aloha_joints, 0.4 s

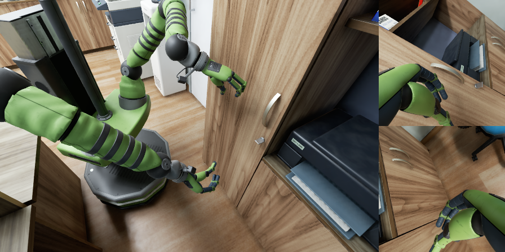R joints 20 22 12 122 72 4 12, 652 -215 758, 49 80 -35, 34 -55 -77, 38, tips 15 15 146, 23 67 143, 6 67 144. L joints -3 35 54 99 -101 77 62, 646 5 973, 38 37 -85, -92 25 -30, 46, tips 15 -10 146, 23 -71 144, 6 -71 144. Torso joints 225. Camera 668 -566 1371, -21 65 -73, 96 29 -1
[-0.047, 0.617, 0.947, 1.720, -1.766, 1.338, 1.087, 0.39, 0.015, -0.010, 0.146, 0.023, -0.071, 0.144, 0.006, -0.071, 0.144, 0.344, 0.377, 0.211, 2.122, 1.249, 0.065, 0.216, 0.32, 0.015, 0.015, 0.146, 0.023, 0.067, 0.143, 0.006, 0.067, 0.144, 0.225]

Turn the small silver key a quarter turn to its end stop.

[-0.109, 0.701, 0.910, 1.593, -1.809, 1.270, 0.806, 0.39, 0.014, -0.010, 0.146, 0.023, -0.072, 0.144, 0.006, -0.072, 0.143, 0.639, 0.555, 0.691, 2.058, 1.194, -0.201, 0.338, 0.32, 0.015, 0.014, 0.146, 0.023, 0.068, 0.143, 0.006, 0.068, 0.144, 0.226]
